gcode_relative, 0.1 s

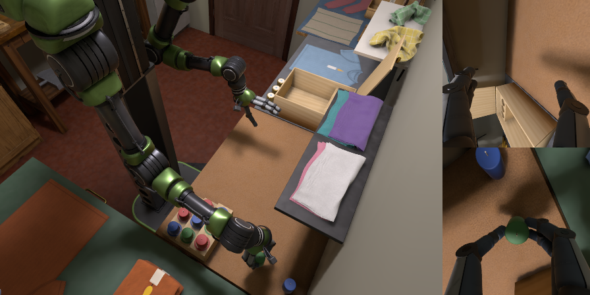R 601 -256 886, 19 -8 -98, -42 -91 0, 30, tips 0 -24 145, 12 22 146, -12 24 147. L 377 213 1001, 84 0 -55, -55 0 -84, 126, tips 0 75 145, 12 -75 147, -12 -74 147. Base. Camera 647 -572 1909, -31 50 -81, 86 51 -1

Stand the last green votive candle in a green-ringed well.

T1 G91 G1 X-12.4 Y-0.1 Z9.9 A0.0 B-0.1 C-1.5 S15.0
